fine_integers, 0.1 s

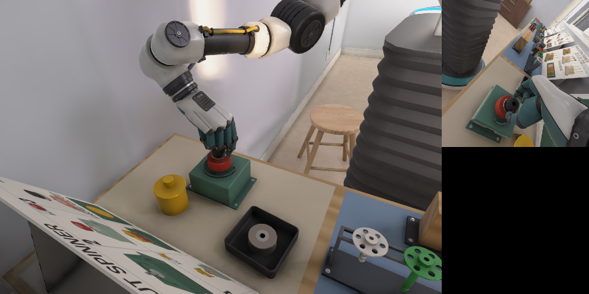R 528 -341 120, 0 0 -100, -17 99 0, 23, tips 15 20 124, 15 73 125, 6 44 74, -10 40 66, -21 39 60. Base. Camera 861 -9 486, -57 -55 -61, -65 76 -8
52783,-34118,12045,2601,-31277,34,2300,1523,2042,12432,1488,7323,12542,618,4362,7392,-968,4000,6623,-2097,3891,5964,0,0,0

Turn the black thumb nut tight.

52800,-34103,12045,2469,-31327,128,1881,1523,2542,12432,1488,6823,12542,609,4379,7420,-971,4003,6629,-2160,3876,5963,-2,-17,-1
